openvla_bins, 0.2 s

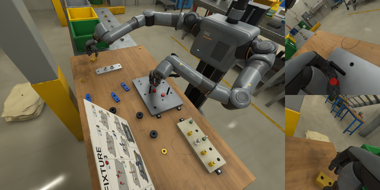R -377 -309 966, -7 64 76, -94 -29 15, 39, tips 17 19 124, 26 74 125, 6 75 124, -15 75 121. L 87 -76 837, -8 64 76, 15 76 -63, 13, tips 17 -33 123, 25 -63 124, 6 -62 125, -14 -58 121. Base. Camera 626, 7 -64 -76

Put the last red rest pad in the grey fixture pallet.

128 128 128 128 128 128 103 128 128 128 128 128 128 128 128 128 128 128 128 128 127 127 128 128 128 0 128 132 130 128 126 129 128 128 128 128 128 128 128 128 128
